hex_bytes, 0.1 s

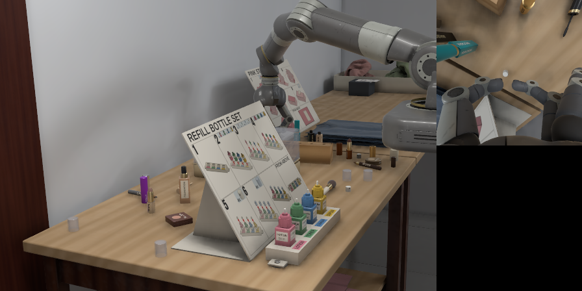R 165 484 2150, -2 100 -1, -100 -2 -9, 15, tips 0 -23 156, 30 123 159, 0 15 157, -30 120 161. Base. Camera 543, -1 24 97, 100 3 0

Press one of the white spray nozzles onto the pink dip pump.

7F87F883F80B7FB827DCF800800800800800800800800800800800800800800800
